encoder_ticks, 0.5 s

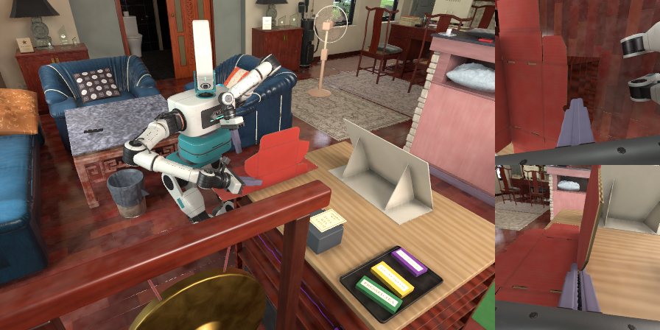R joints 99 61 -112 92 -14 43 -83, 546 -146 909, 26 89 -38, 95 -29 -4, 2. L joints 136 8 -100 123 -72 70 15, 313 -20 922, 34 -3 -94, -94 9 -34, 0. Torso joints 231. Base. Camera 1247 -995 1680, -57 63 -53, 74 67 0
3180,2738,778,3090,1886,2538,1104,2,3593,2139,908,3447,1233,2840,2215,0,231,0,0,2048

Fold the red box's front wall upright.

3130,2562,805,2855,1948,2713,1018,0,3576,2099,850,3468,1156,2789,2274,0,230,0,0,2048
